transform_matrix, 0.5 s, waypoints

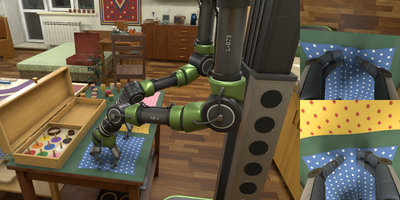R 420 -70 776, 0 0 -100, -100 5 0, 29, tips 0 -23 144, 12 23 145, -12 23 145. L 427 130 776, -1 0 -100, 100 -5 -1, 26, tips 0 19 142, 12 -27 145, -12 -21 145. Base. Camera 173 804 1371, 11 -90 -42, -99 -13 1
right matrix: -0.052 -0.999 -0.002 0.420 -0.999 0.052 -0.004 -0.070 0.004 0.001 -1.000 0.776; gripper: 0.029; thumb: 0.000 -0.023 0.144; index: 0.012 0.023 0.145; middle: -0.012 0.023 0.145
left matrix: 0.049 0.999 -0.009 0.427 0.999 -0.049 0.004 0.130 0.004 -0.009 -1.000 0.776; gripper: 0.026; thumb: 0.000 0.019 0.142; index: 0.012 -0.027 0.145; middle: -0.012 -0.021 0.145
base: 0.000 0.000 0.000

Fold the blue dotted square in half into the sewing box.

right matrix: -0.052 -0.999 -0.003 0.421 -0.999 0.052 -0.005 -0.069 0.005 0.002 -1.000 0.776; gripper: 0.051; thumb: 0.000 -0.034 0.146; index: 0.012 0.036 0.148; middle: -0.012 0.034 0.147
left matrix: 0.049 0.999 -0.009 0.428 0.999 -0.049 0.005 0.130 0.004 -0.009 -1.000 0.776; gripper: 0.028; thumb: 0.000 0.023 0.145; index: 0.012 -0.022 0.146; middle: -0.012 -0.022 0.146
